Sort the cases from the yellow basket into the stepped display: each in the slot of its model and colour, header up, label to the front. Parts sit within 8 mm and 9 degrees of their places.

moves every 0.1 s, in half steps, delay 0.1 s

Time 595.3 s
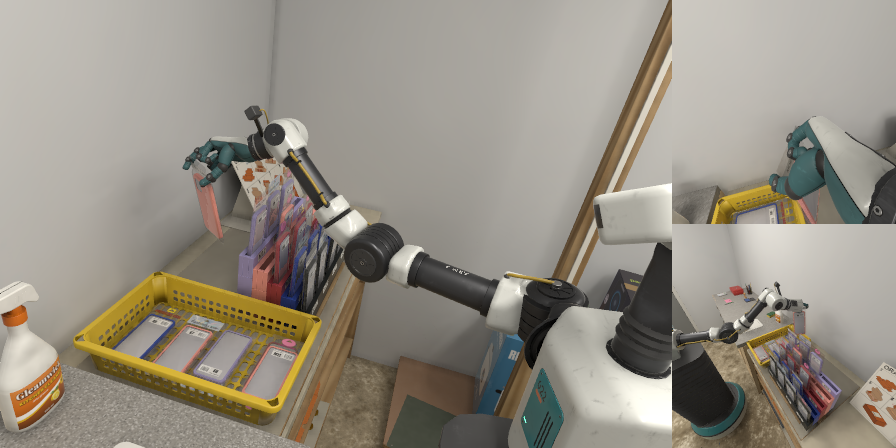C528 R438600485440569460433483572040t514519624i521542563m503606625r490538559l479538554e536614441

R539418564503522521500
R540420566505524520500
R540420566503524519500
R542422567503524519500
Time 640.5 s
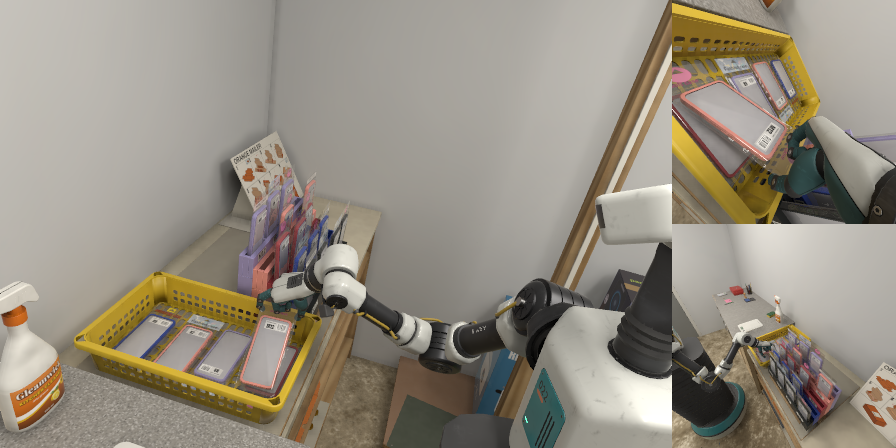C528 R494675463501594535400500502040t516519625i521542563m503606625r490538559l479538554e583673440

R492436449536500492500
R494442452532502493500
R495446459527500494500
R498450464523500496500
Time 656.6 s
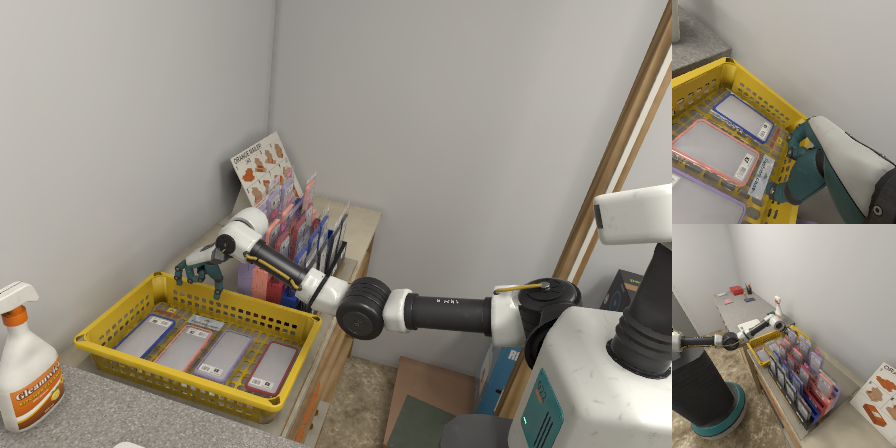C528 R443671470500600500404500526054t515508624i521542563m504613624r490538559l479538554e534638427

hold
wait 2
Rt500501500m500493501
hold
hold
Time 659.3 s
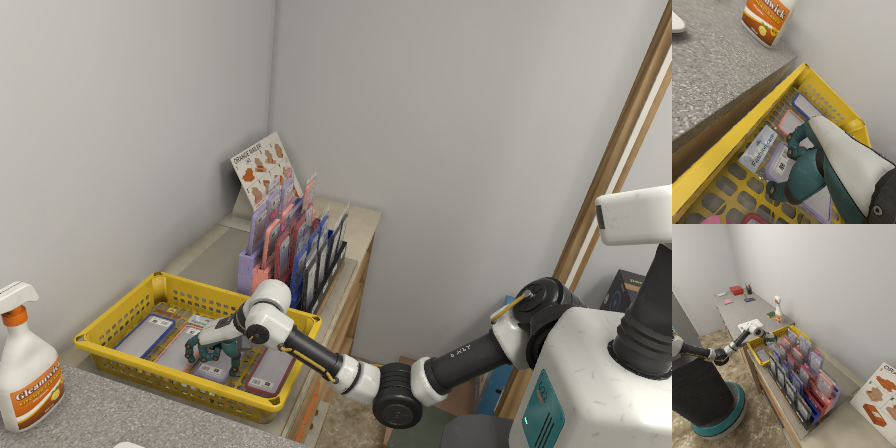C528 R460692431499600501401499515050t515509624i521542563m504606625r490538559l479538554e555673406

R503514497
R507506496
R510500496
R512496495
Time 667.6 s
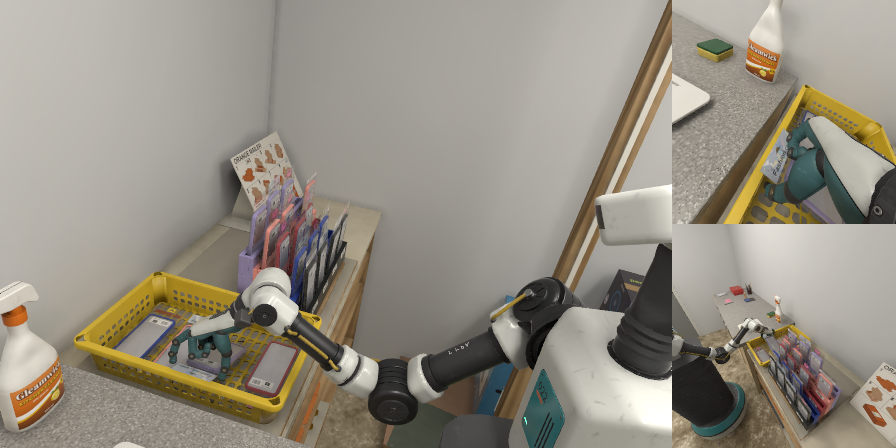C528 R457680417493596475402497518058t515505625i521542563m504615624r490538559l479538554e552671406

R502502487520500495500
R502510490513500496500
R502520496507500499500
R501516499
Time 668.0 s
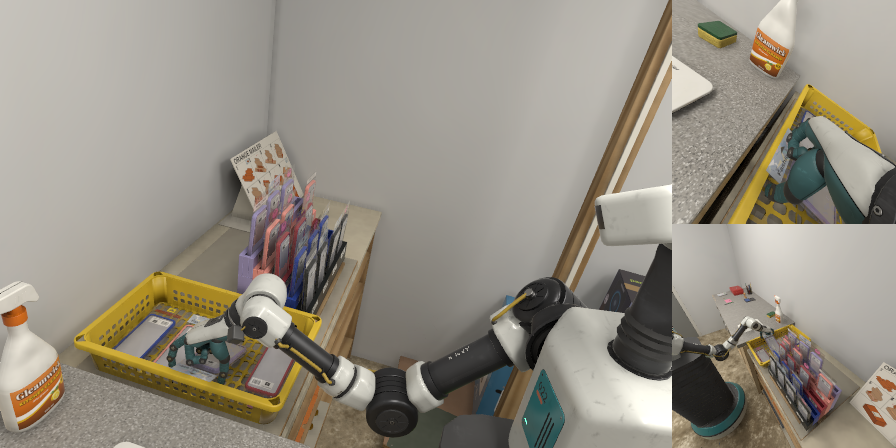C528 R457681416496599487402498517058t515505625i521542563m504615624r490538559l479538554e550670399

hold
hold
hold
hold
hold
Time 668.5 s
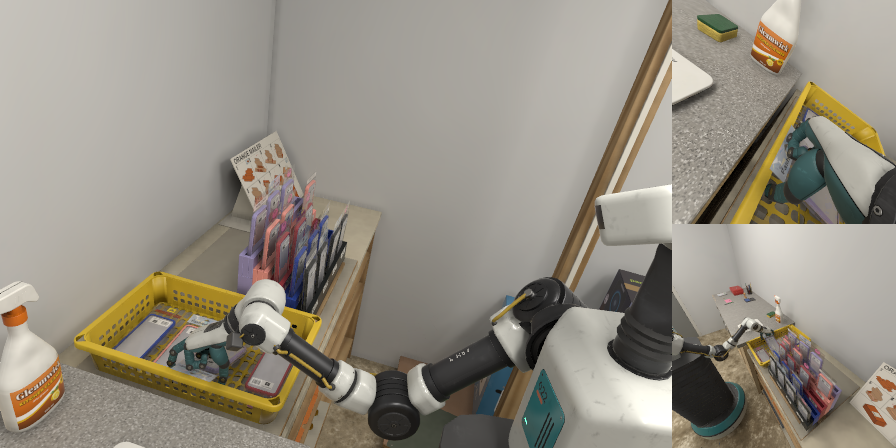C528 R457684416496599488402498518058t515505625i521542563m504615624r490538559l479538554e551671398

hold
R503494497
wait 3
Rt500511500m500491502
hold
Rt500509500m500491502
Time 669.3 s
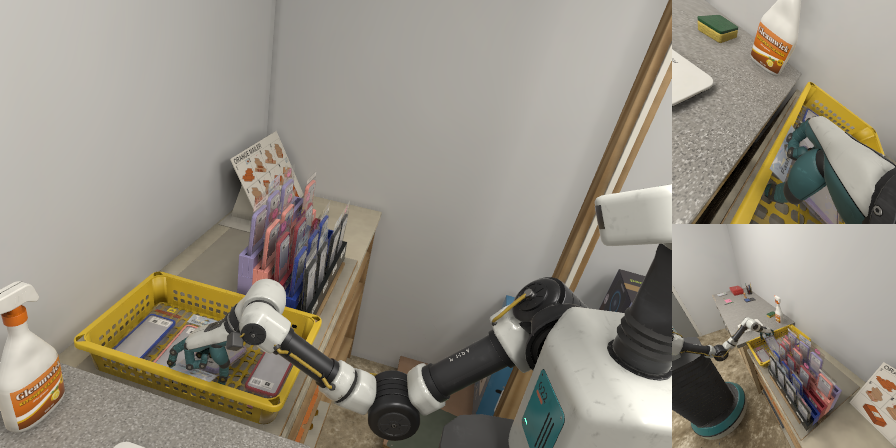C528 R457684416496599488402498518056t515507625i521542563m504613624r490538559l479538554e551671398

Rt500505499m499491501
Rt500506499m499491501
Rt500508499
Rt500508499
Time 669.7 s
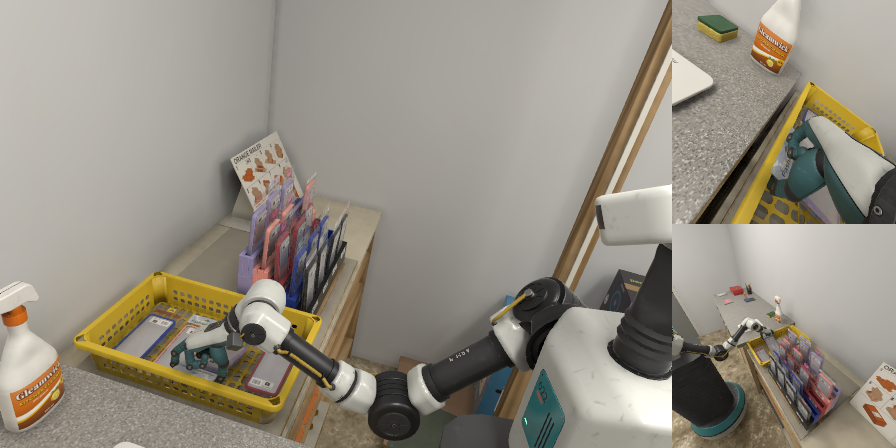C528 R457684416496599488402498518044t515515624i521542563m503604626r490538559l479538554e551671398

Rt500508500
hold
Rt499506501
hold
hold
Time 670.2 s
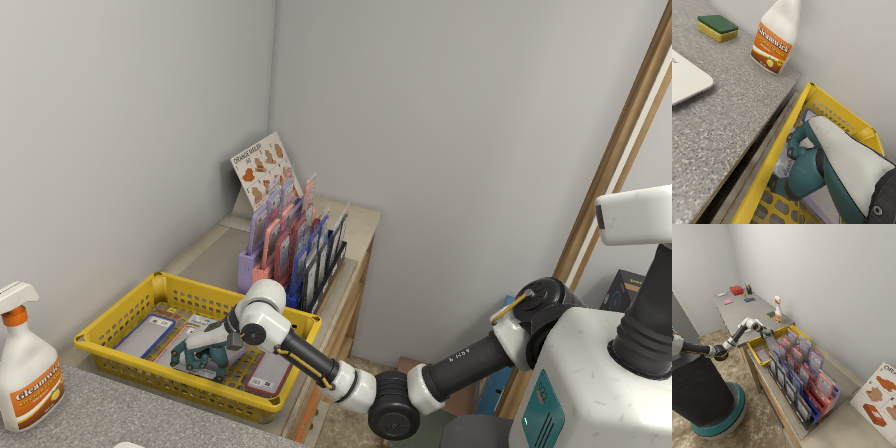C528 R457684416496599488402498518042t515517624i521542563m503605626r490538559l479538554e551671398

R500492500
R501486501496498501500
R501480507489498502500
R504474513486500505500
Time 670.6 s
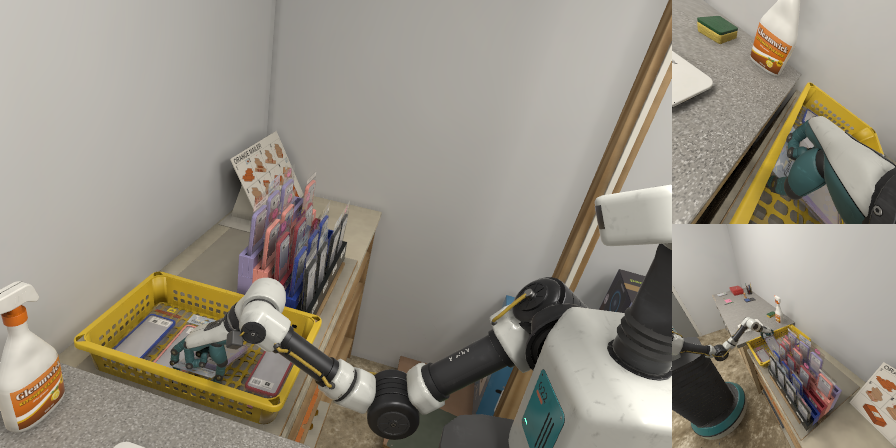C528 R456683416496599487401498517043t515516625i521542563m503605626r490538559l479538554e551670399

R506468516480500507500
R509466519474500510500
R510464523469500514500
R510462526468500515500
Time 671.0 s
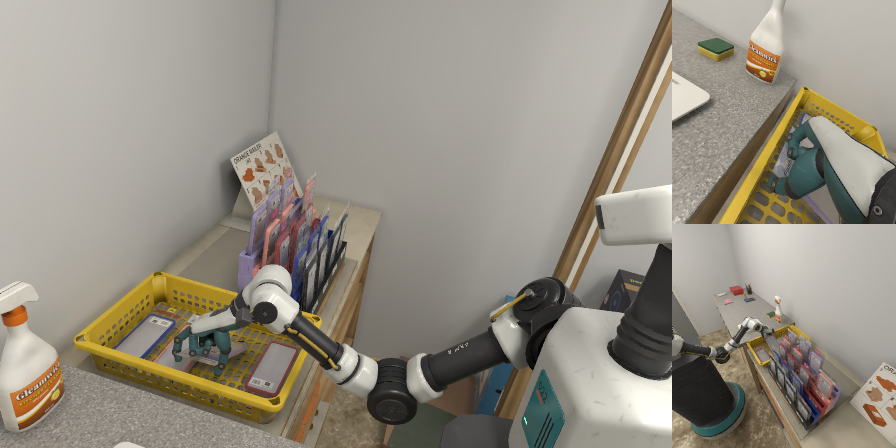C528 R457677419491596474402496517043t515516625i521542563m503605626r490538559l479538554e552670408

R511460528465500515500
R511458530462500515500
R511456533461500513500
R511454533464500511500
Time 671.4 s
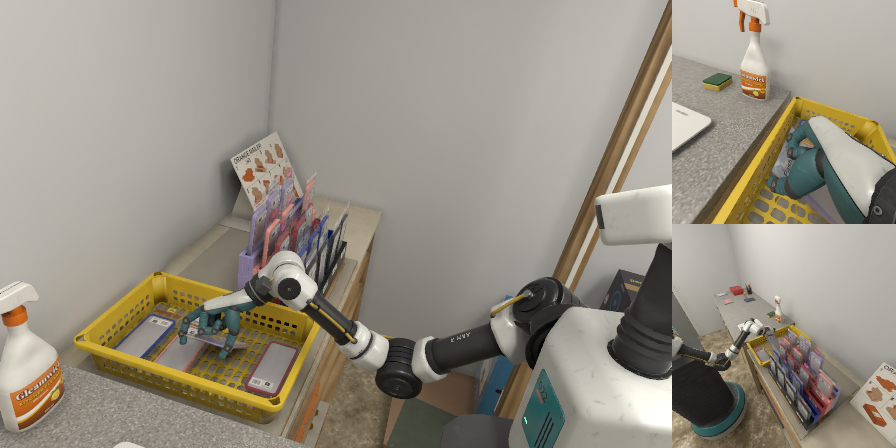C528 R458670424481586452402490519043t515516625i521542563m503605626r490538559l479538554e559670425

R511456530468500510500
R510458526473500508500
R509464522478500506500
R507464520481500506500
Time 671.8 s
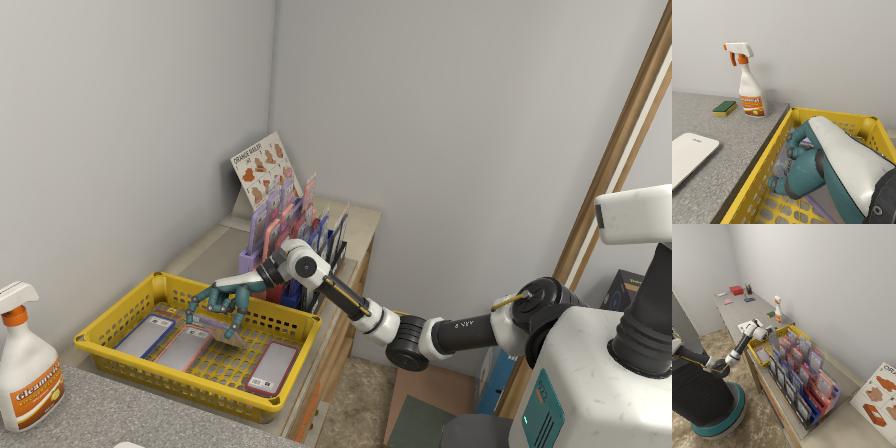C528 R460661430476571434403488522043t515516625i521542563m503605626r490538559l479538554e566666439

R506460519484502506500
R506450522484502506500
R504434526484504506500
R502420533484506506500
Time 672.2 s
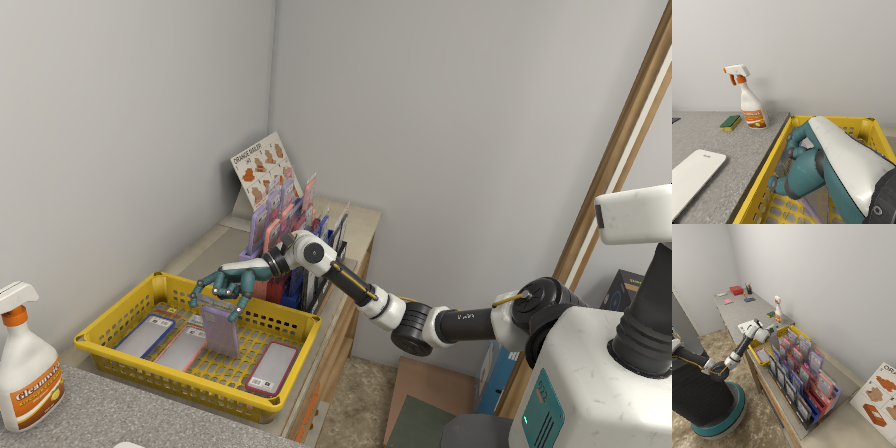C528 R461653434473562426404487524043t515516625i521542563m503605626r490538559l479538554e569662446

R499408538487510509500
R495400545488514511500
R492396551491520511500
R487398555492522512500
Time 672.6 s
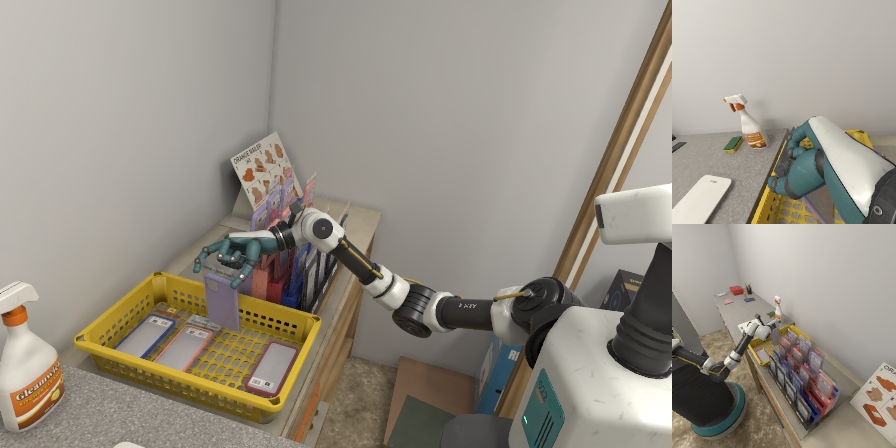C528 R460636442465552422407484532043t515516625i521542563m503605626r490538559l479538554e569654453

R485402559494524514500
R485404561495526512500
R488404564495528512500
R488406564495530512500
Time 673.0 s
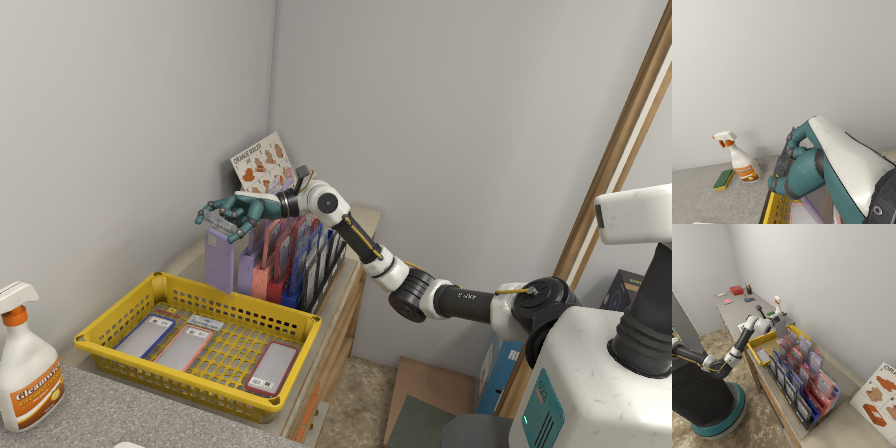C528 R456616455448545427415479548043t515516625i521542563m503605626r490538559l479538554e566647457

R489408569495530512500
R489408569495530512500
R492410572495530512500
R495412572497530511500
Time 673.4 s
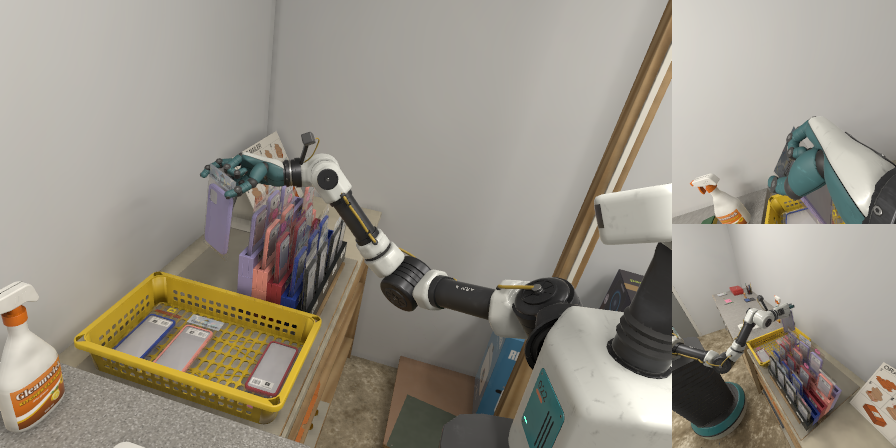C528 R453597470431537438428474564043t515516625i521542563m503605626r490538559l479538554e560640457

R500414572497530511500
R506414573497532511500
R514418576497532511500
R521420578495532510500
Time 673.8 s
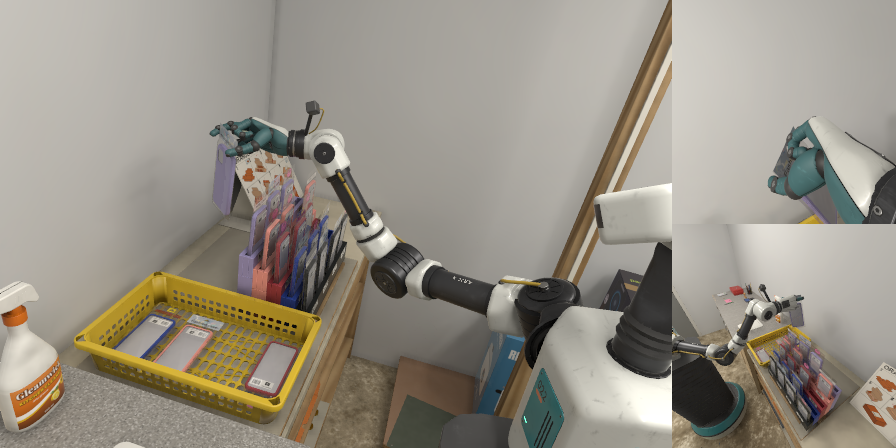C528 R452580486417530453445471579043t515516625i521542563m503605626r490538559l479538554e553631455

R532424578495534507500
R542430577496534504500
R552442577494534503500
R561452580493536501500
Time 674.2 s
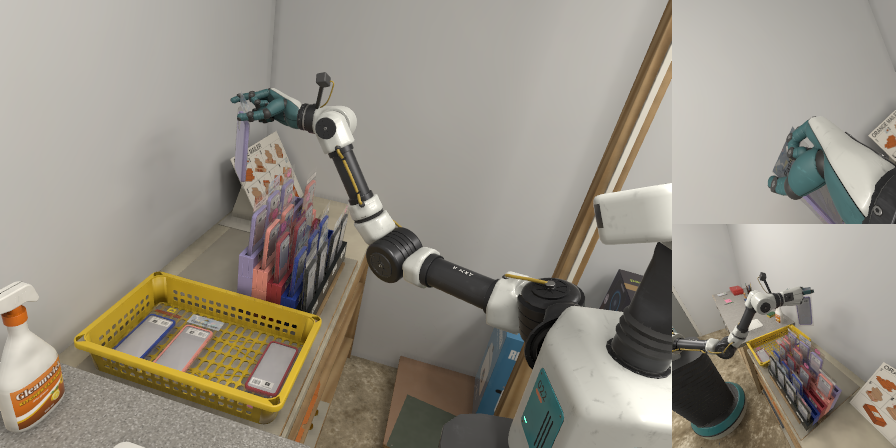C528 R457565504407524472466472590042t515516625i521542563m503605626r490538559l479538554e549621455

R568466579492538500500
R576478579492538497500
R579492577490536495500
R581500578490536495500
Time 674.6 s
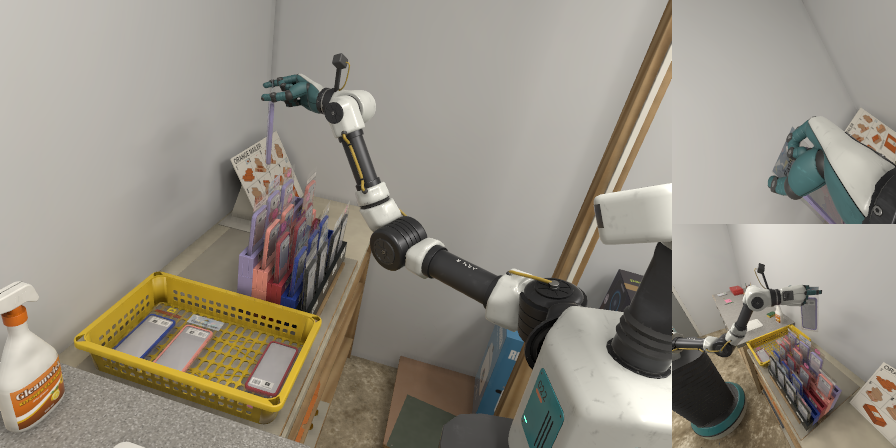C528 R470559521403524495490477597042t515516625i521542563m503605626r490538559l479538554e551615458

R578506578488536495500
R575510578489534494500
R567512569490530495500
R558510558493528495500
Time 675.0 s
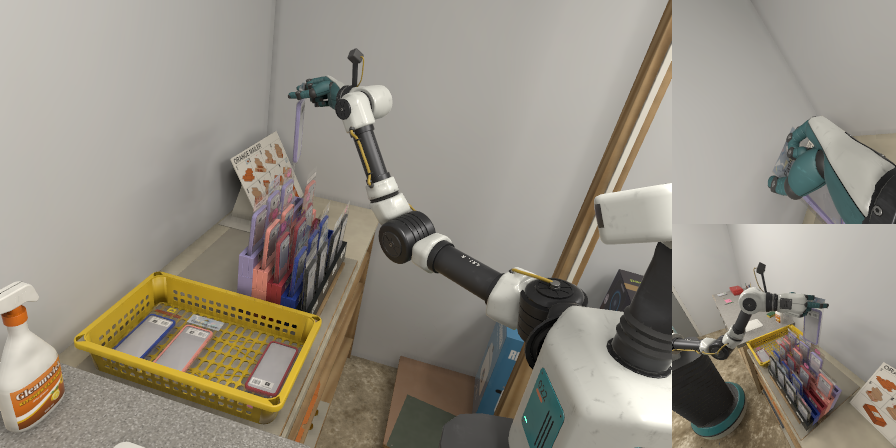C528 R486560539405528517513485598042t515516625i521542563m503605626r490538559l479538554e556613461

R543508539495520497500
R527504524496512498500
R515500511499506499500
hold
